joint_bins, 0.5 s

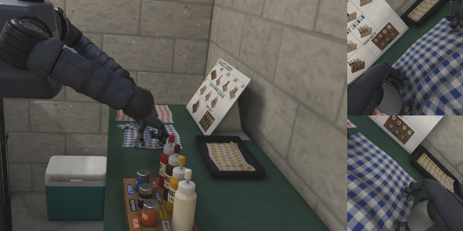R joints 64 -1 -103 91 25 -81 98, 448 127 15, 2 0 -100, 99 11 2, 52, tips 15 13 124, 24 80 125, 6 81 125, -10 40 66, -21 39 59. L joints 14 76 -49 118 26 -41 57, 432 337 15, 2 0 -100, -99 10 -2, 31, tips 14 -25 124, 21 -71 125, 4 -71 125, -13 -70 122, -28 -72 109. Torso joints 783. Base. Camera 300 -1231 605, 15 93 -33, 99 -13 9

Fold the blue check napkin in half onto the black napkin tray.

128 129 128 129 128 128 128 21 128 140 125 127 119 127 127 119 126 129 128 126 128 129 126 129 127 128 128 128 127 127 0 130 103 119 127 142 124 128 136 126 128 132 128 128 132 128 128 128 128 128
